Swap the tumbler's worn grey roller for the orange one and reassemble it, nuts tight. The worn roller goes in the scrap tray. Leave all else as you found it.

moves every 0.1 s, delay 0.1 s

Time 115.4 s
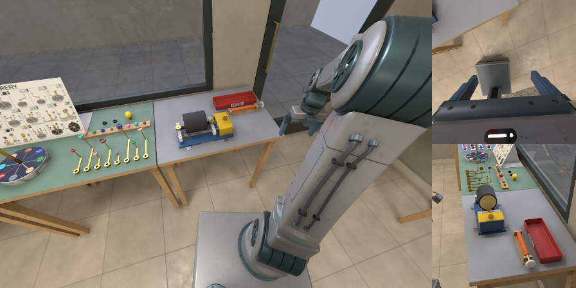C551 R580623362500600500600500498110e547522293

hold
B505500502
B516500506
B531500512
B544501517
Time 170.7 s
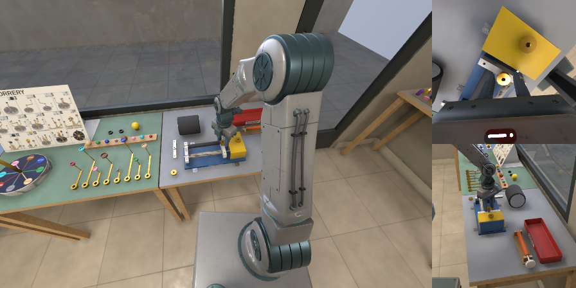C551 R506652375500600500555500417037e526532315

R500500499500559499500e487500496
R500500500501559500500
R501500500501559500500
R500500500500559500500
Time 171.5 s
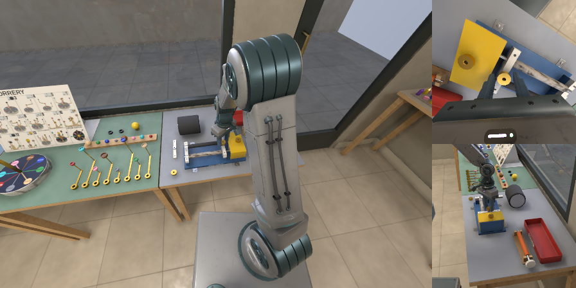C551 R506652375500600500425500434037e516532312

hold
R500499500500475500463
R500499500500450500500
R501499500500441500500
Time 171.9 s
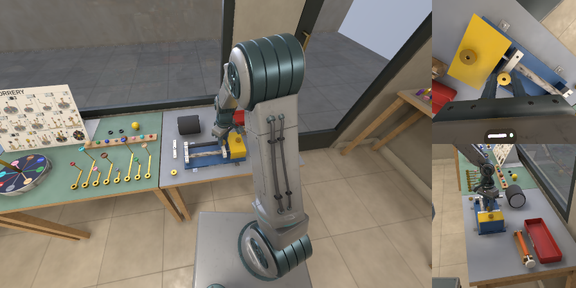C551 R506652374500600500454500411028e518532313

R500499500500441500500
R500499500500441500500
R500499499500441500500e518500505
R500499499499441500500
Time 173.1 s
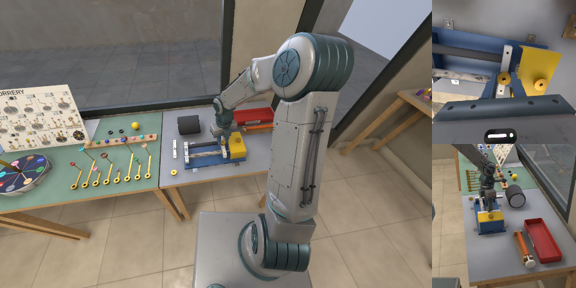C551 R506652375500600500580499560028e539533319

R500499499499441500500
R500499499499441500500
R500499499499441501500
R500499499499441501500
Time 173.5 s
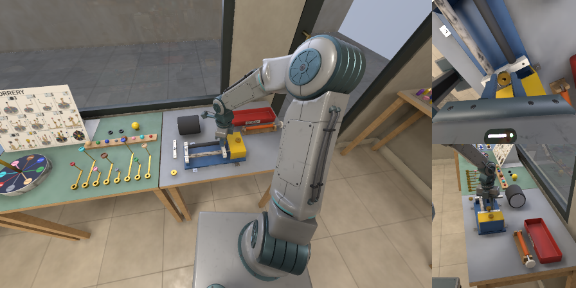C551 R506652374501600500504500600028e548536322

R500499499499441500500
R500499499499441500500
R500499499499441500500
R500499499499440500500e525515509
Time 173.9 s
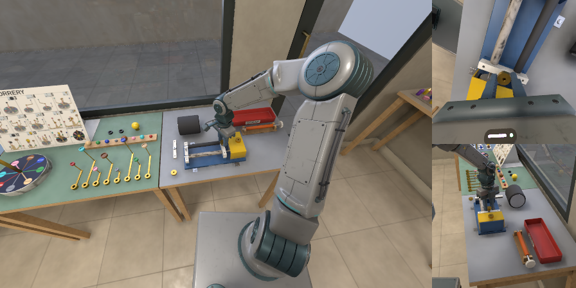C551 R506652374501600501424500565028e556540325

R500499499499444500500
R500499499499466501500
hold
R500499499500498500500
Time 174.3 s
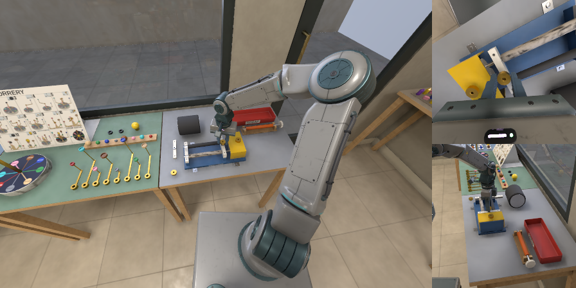C551 R506652374500600500402500518028e563545327

hold
hold
R500500499500525500510
R500500499500550500500
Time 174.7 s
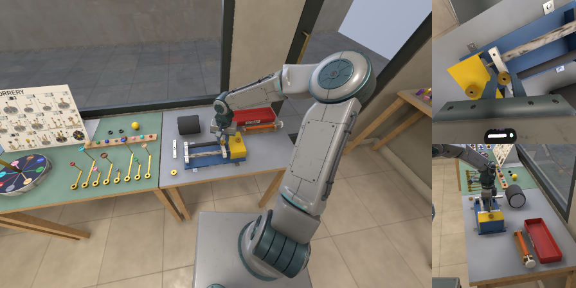C551 R506652374500600500405500531038e561544327

R500499500500559500500
R501499501500560500500
R501500501500560500500
R500500500500559499500
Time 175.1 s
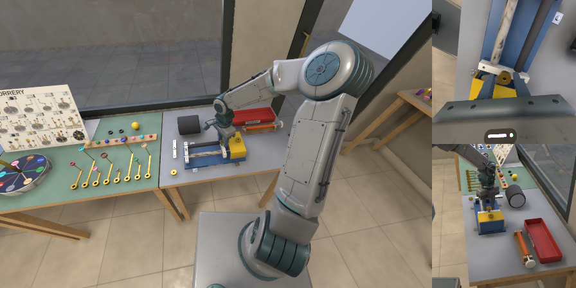C551 R506652375500600500466500594038e551538323

R500500500500559499500
R500500500500559500500e483493494
R500499500501559500500
R500499500500559499500
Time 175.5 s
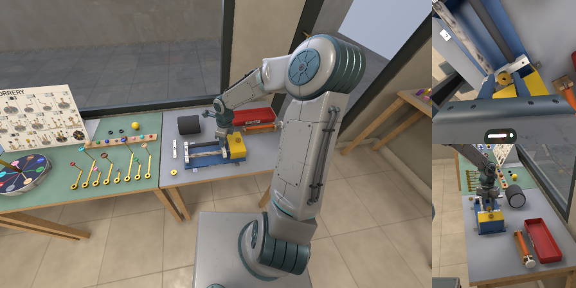C551 R506652375500600500552500586038e543534320

R499500499500559499500
R500500500500559500500
R501500500500559500500
R501500500500559500500
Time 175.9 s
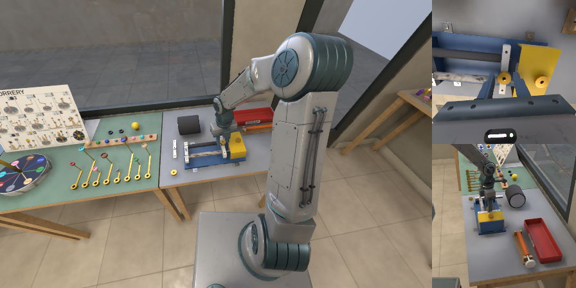C551 R506652374500600500599500513038e535533318

R500500500500559500500e487498496
R500499500500559499500
R500500500500559499500
R499500500501559500500
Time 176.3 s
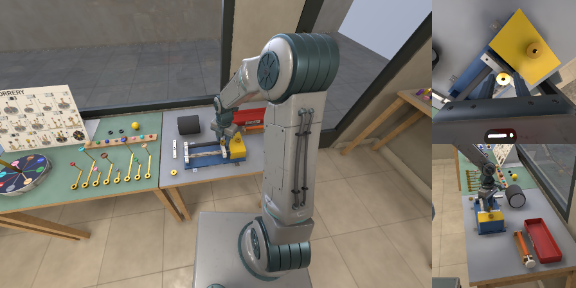C551 R506652374501600500572499431038e528532316

R500500500501559500500
R501500500500559500500
R500500500500559500500
R500500500500559500500
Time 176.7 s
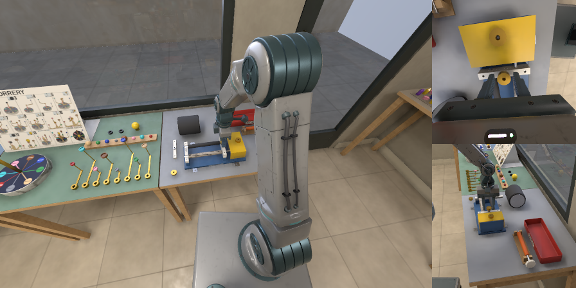C551 R506652375500600500491500400038e521532314

R500500500500559499500e488501496
R500500500500555499500
R501500500500534500500
R500500500500512500500
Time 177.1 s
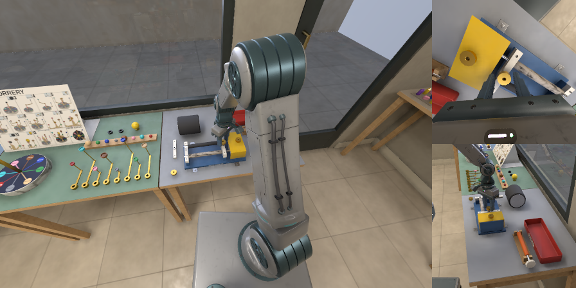C551 R506652375500600500426500432038e517532312

hold
hold
R500499500500475500462
R501499500500450500500
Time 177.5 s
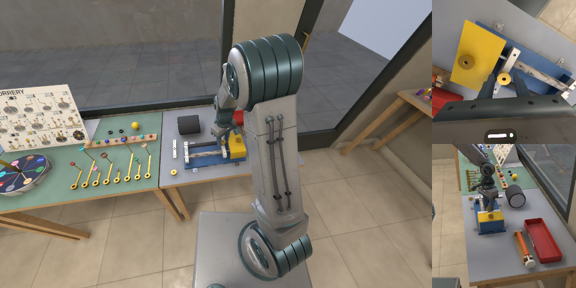C551 R506652375501600500436500423028e517532313

R500500500500441501500
R500500500500441501500
R500500500500441500500
R500500500500441500500
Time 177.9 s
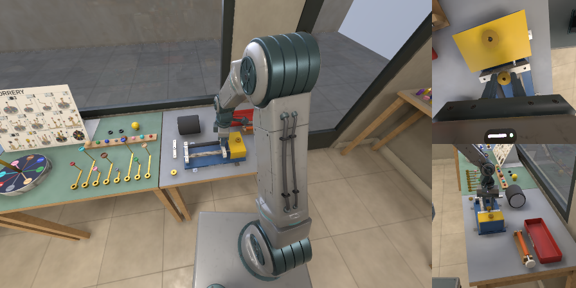C551 R506652375500600500519500402026e524531314

R500500500500441500500
R500500500500440500500
R500500499500440500500
R500500499500441500500
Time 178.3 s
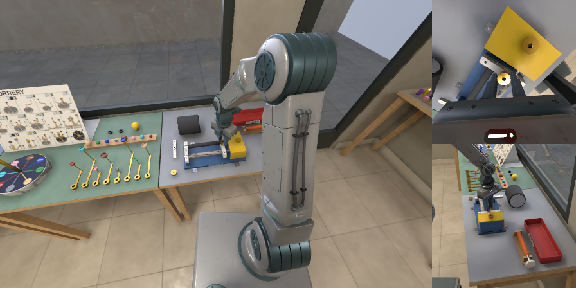C551 R506652375500600501589500454026e530532316

R500500499500441500500e519502506
R500500499499441500500
R501500499499441500500
R501500499500441500500
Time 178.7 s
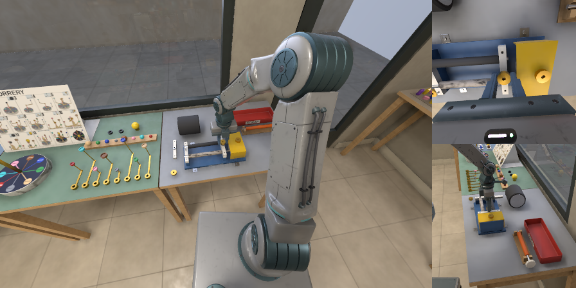C551 R506652375500600501592500540026e538533318

R500500499500441500500
R500500499500441500500
R500500499500440500500
R500500499500440500500
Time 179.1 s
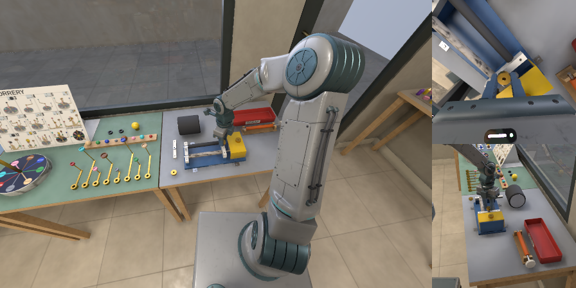C551 R506652375500600501525499597026e545535321

R500500499500441500500e522509508
R500500499500441500500
R500500499500441500500
R500500499500441500500
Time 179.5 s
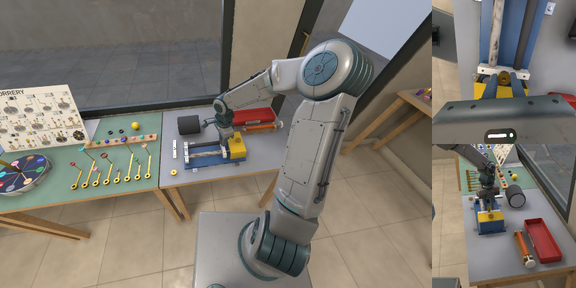C551 R506652375500600501440499580026e555539324

R500500499500441500500
R500500499500445500500
R500499499500466500500
R500499499500488500500
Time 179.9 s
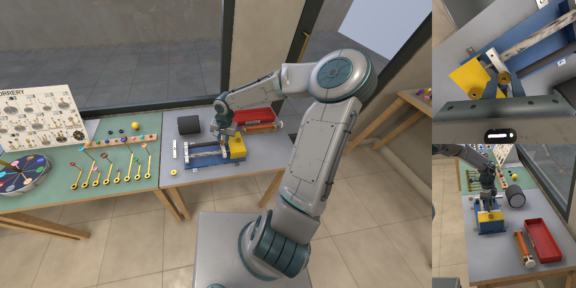C551 R506652374500600501402500520026e562544327

hold
hold
R500500499500525500511
R500500499500550500500e483489494
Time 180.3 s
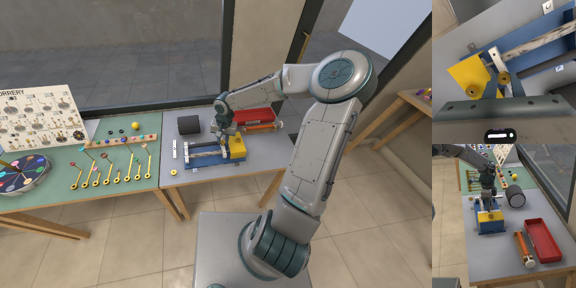C551 R506652374500600501405500531034e561543326

R500499500500559500500
R500499500500560500500
R500500500500560500500
R500500500500559500500
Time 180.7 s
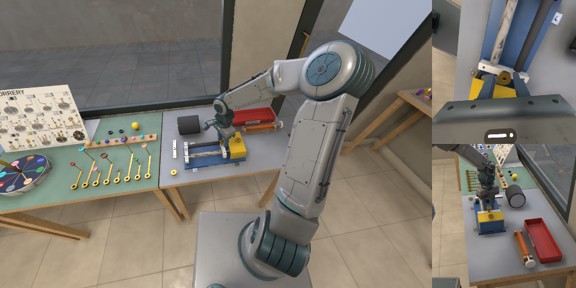C551 R506652374500600501465499594037e552538323

R501500501500559500500
R500499500500559500500
R500499500500559500500
R500500500500559500500
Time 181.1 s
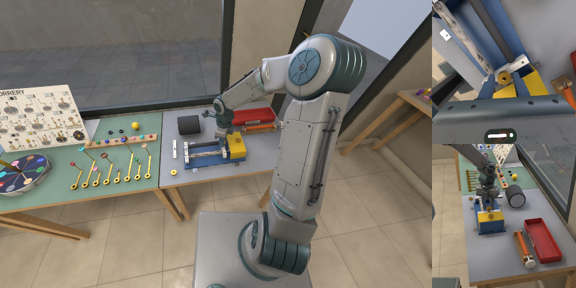C551 R506652374500600501551499586037e542534320

R500500500500559500500
R500500500500559500500e486497496
R500500500500559500500
R501500500500559500500
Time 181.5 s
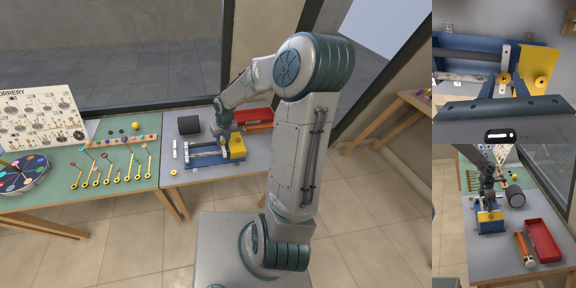C551 R506652375500600501599500513037e535533318

R500499500500559500500
R500500500500559500500
R500500500500559500500
R500500500500559500500
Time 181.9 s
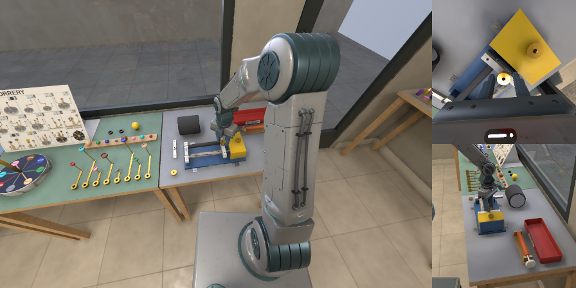C551 R506652374500600500572500431037e528532315

R500500500500559500500
R500500500500559500500
R500500500500559500500
R500500500500559500500e488500496
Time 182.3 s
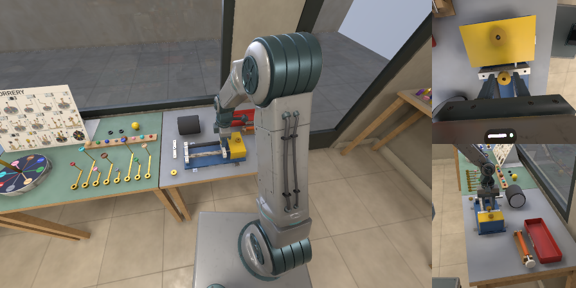C551 R506652375500600500491500400037e521532314

R500500500500559500500
R501500500500555500500
R500500500500534499500
R500500500500512499500
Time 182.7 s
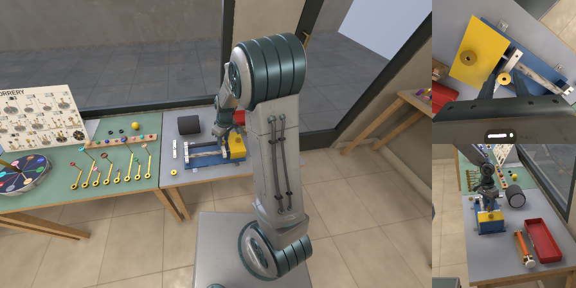C551 R506652375500600500427500432037e516532312

hold
hold
R500500499500475500463
R500500500500450500500
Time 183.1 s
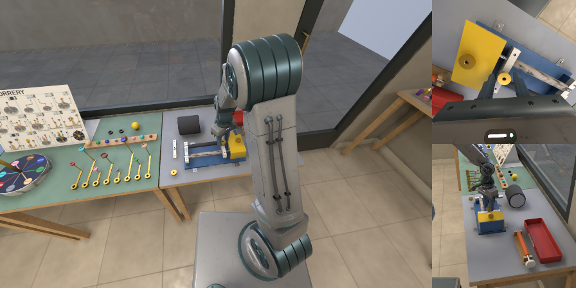C551 R506652375501600500436500423028e517532312

R501499500500441500500
R501499500500441500500
R501499500500441500500
R500499500500441501500
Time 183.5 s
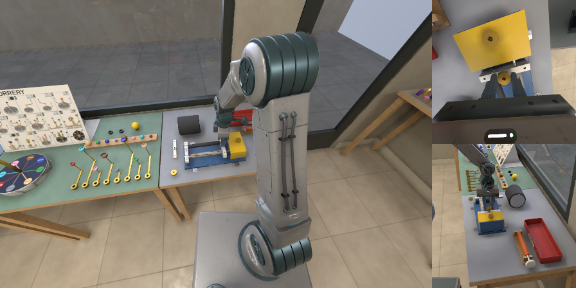C551 R506652375500600501519501402028e523531314

R500499500500441500500e519500505
R500499500500441500500
R500499500500441500500
R500499500500440500500
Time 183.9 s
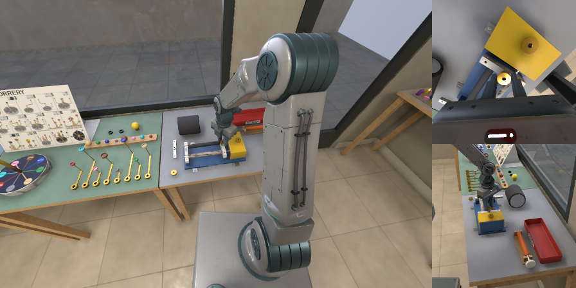C551 R506652375500600501589500454028e531532316

R500499500500440500500
R500499500500441500500
R500499499500441500500
R500499499500441500500
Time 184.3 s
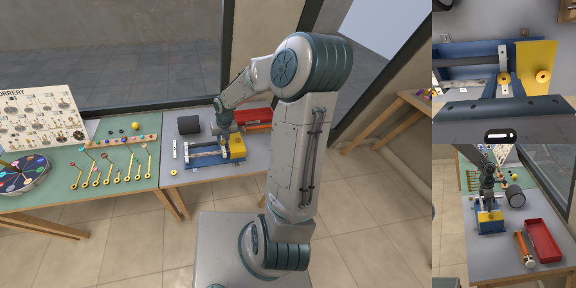C551 R506652374500600501591500541028e538533318

R500499499500441500500
R500499499500441500500
R500499499500441500500e521507507
R500499499500441500500
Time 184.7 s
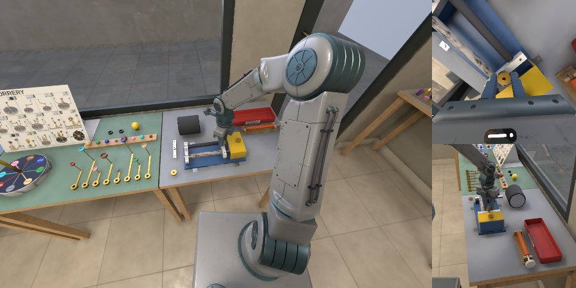C551 R506652374500600501526500597028e546535320

R500499499500441500500
R500499499500440500500
R500499499500440500500
R500499499500441500500
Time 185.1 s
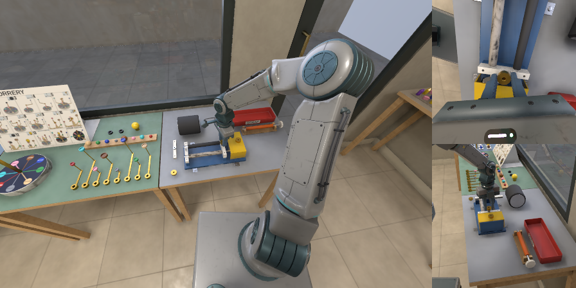C551 R506652374500600500440500580028e555539324

R500499499500441500500
R500499499500445500500e523515509
R500499499500466500500
R500499499500488500500
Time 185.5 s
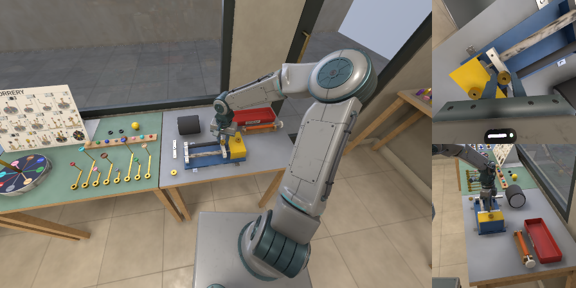C551 R506652374500600500402500519028e563544327

hold
hold
R500499499500525500510
R500499499500550500500
